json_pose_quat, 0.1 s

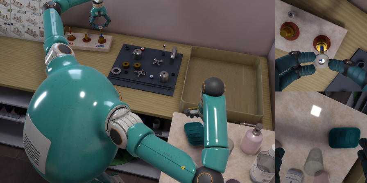R 303 -382 254, 0 1 -100, 50 87 0, 126, tips 0 -75 146, 12 74 147, -12 74 147. L 503 562 134, 0 -1 -100, 87 -48 0, 19, tips 0 20 130, 12 -16 131, -12 -16 131. Base. Camera -335 -725 1187, 46 51 -73, 75 -66 1
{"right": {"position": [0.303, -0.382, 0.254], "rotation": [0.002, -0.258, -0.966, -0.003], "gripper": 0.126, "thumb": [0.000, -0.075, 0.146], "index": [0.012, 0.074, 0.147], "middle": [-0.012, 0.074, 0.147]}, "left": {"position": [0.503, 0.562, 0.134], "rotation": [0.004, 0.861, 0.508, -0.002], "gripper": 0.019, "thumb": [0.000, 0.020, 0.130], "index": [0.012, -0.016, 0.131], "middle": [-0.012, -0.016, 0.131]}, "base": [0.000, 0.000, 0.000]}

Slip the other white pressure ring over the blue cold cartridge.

{"left": {"rotation": [0.002, 0.861, 0.508, -0.001], "gripper": 0.004, "thumb": [0.000, 0.015, 0.128], "index": [0.012, -0.012, 0.129], "middle": [-0.012, -0.012, 0.129]}}
